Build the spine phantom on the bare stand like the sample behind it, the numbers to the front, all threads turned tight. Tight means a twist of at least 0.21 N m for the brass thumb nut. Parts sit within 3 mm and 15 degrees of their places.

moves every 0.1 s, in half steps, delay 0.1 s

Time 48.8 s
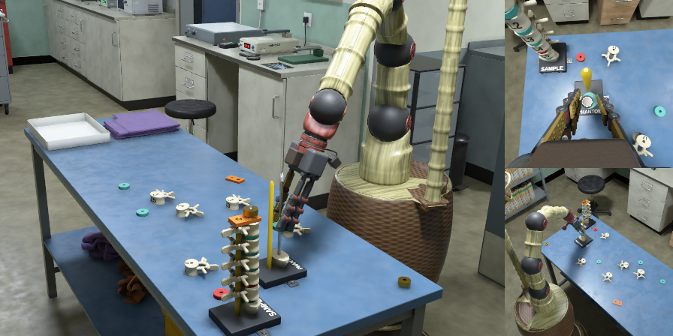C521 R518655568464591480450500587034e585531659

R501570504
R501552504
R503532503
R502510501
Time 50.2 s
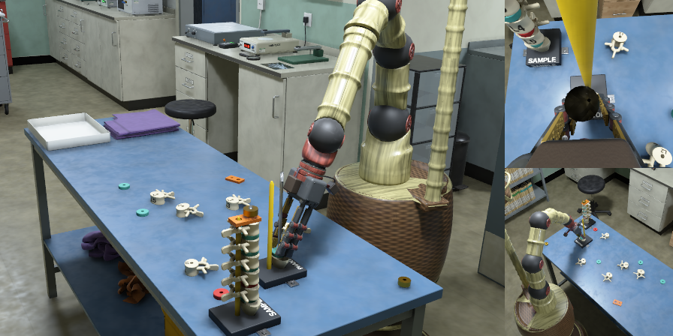C521 R518670568464591479450500587041e581537652

hold
hold
hold
R522484515500500500525
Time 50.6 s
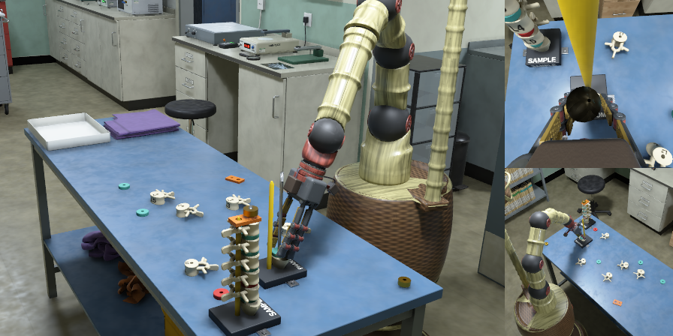C521 R518670568464591479450500587047e581537652

R543472531
R561454555
R556448577500506500500
R502458592500524500500
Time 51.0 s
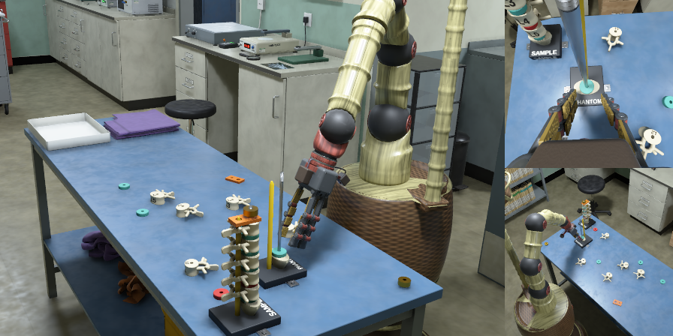C521 R526664575464591479450500587055e586533659

R441478597500544498500
R407492591501562498500
R405494583502572500500
R412490577502578501500
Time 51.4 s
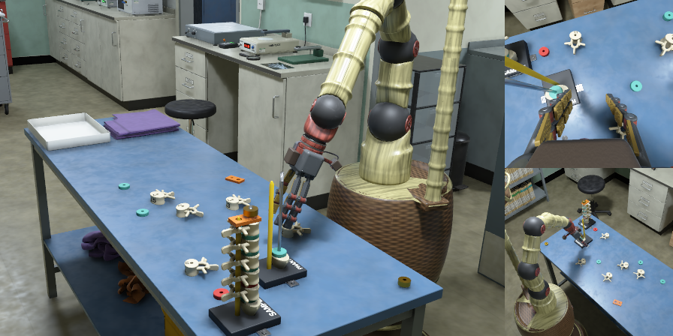C521 R516660593461591491480501598072e587530668

R416490578502578501500
R416492578500578500500
R414492577500578500500
R414492577500578502500
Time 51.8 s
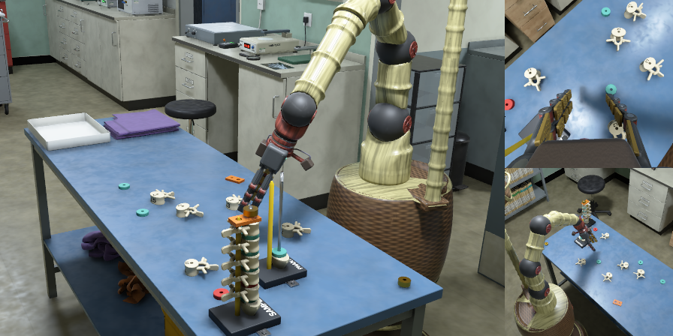C521 R499659608462592512532501595072e580533665

R416492576502578501500
R418492576502578501500
R418492576500578500500
R416492576500578502500
